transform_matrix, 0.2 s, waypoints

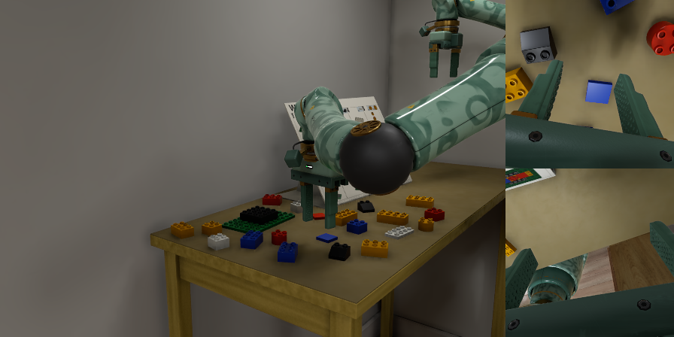R 543 -361 1134, 0 0 -100, 0 -100 0, 110. L 411 354 861, 0 -1 -100, 100 -7 0, 51. Base. Camera -168 1009 1134, 75 -63 -19, -65 -76 -2
right matrix: 1.000 0.000 -0.002 0.543 0.000 -1.000 0.001 -0.361 -0.002 -0.001 -1.000 1.134; gripper: 0.110
left matrix: 0.069 0.998 -0.003 0.411 0.998 -0.069 -0.005 0.354 -0.006 -0.003 -1.000 0.861; gripper: 0.051
base: 0.000 0.000 0.000

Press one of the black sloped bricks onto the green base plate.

right matrix: 1.000 -0.001 -0.001 0.543 -0.001 -1.000 0.001 -0.361 -0.001 -0.001 -1.000 1.134
left matrix: -0.097 0.995 -0.007 0.383 0.995 0.097 -0.014 0.357 -0.013 -0.008 -1.000 0.861
